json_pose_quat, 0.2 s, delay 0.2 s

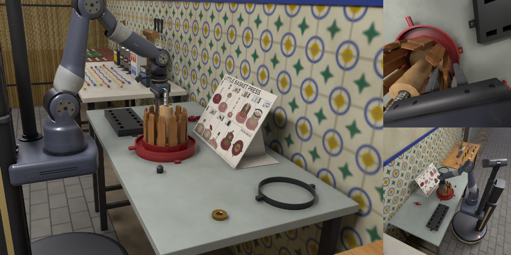R 451 55 150, 0 0 -100, 0 100 0, 32. Base. Camera -16 -1335 587, 38 86 -33, 92 -40 3
{"arm": {"position": [0.451, 0.055, 0.150], "rotation": [0.000, -0.002, -1.000, -0.001], "gripper": 0.032}, "base": [0.000, 0.000, 0.000]}

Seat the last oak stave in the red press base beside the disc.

{"arm": {"position": [0.451, 0.054, 0.150], "rotation": [-0.001, -0.002, -1.000, -0.001], "gripper": 0.025}}
